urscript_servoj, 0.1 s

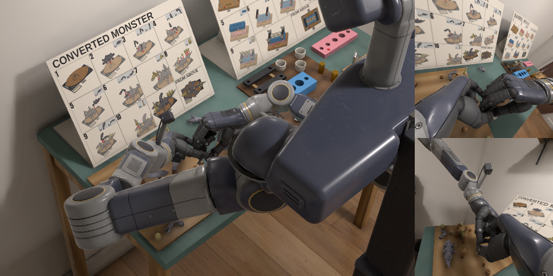R joints 44 4 -59 97 63 -59 -43, 415 52 103, -1 59 -80, 60 64 47, 7, tips 15 31 125, 15 63 126, 6 43 74, -10 40 66, -21 39 60. L joints 53 75 -121 91 137 -22 4, 430 48 104, -40 -75 -52, -91 28 30, 20, tips 14 -22 124, 15 -69 125, 7 -44 70, -10 -41 62, -21 -39 56. Torso joints 648. Base. Camera -402 787 1345, 50 -46 -73, -66 -75 1
servoj([0.7756, 0.0632, -1.0291, 1.6849, 1.0920, -1.0371, -0.7502]) # right
rq_move(237) # right
set_thumb([0.015, 0.031, 0.125]) # right
set_index([0.015, 0.063, 0.126]) # right
set_middle([0.006, 0.043, 0.074]) # right
set_ring([-0.010, 0.040, 0.066]) # right
set_little([-0.021, 0.039, 0.060]) # right
servoj([0.9165, 1.3045, -2.1197, 1.5924, 2.3942, -0.3882, 0.0776]) # left
rq_move(203) # left
set_thumb([0.014, -0.022, 0.124]) # left
set_index([0.015, -0.069, 0.125]) # left
set_middle([0.007, -0.044, 0.070]) # left
set_ring([-0.010, -0.041, 0.062]) # left
set_little([-0.021, -0.039, 0.056]) # left
set_torso([0.648])
set_base([0.000, 0.000, 0.0000])

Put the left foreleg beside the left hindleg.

servoj([0.7744, 0.0625, -1.0299, 1.6867, 1.0895, -1.0354, -0.7478]) # right
set_ring([-0.010, 0.041, 0.065]) # right
rq_move(243) # left
set_thumb([0.016, -0.026, 0.123]) # left
set_index([0.015, -0.065, 0.125]) # left
set_ring([-0.010, -0.040, 0.062]) # left
set_little([-0.021, -0.039, 0.055]) # left
